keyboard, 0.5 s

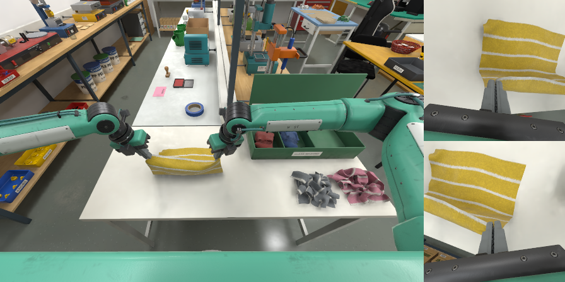R 22 498 363, -25 96 9, 89 19 42, 2. L -243 495 361, 26 96 10, 97 -26 -2, 2. Base. Head 0 49. Camera 635, 0 75 66, 100 0 0

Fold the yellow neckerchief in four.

R> d1 f15 w35 k5 e8 j1 z3 L> d2 f16 w35 k3 e1 x2
